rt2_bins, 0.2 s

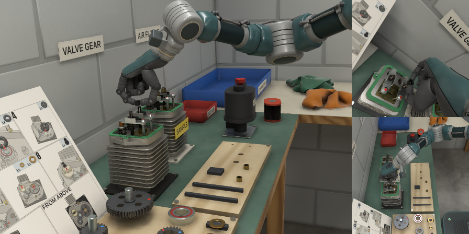R 616 -55 1008, 4 0 -100, 100 2 4, 3, tips 17 35 106, 18 61 107, 6 44 68, -10 41 61, -22 40 55. Base. Camera 176 746 1240, 38 -88 -28, -92 -39 -5

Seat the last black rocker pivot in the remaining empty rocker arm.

0 127 128 127 128 128 128 253 128 128 128 128 128 128 128 128 128 128 128 128 128 128 128 128 128 128
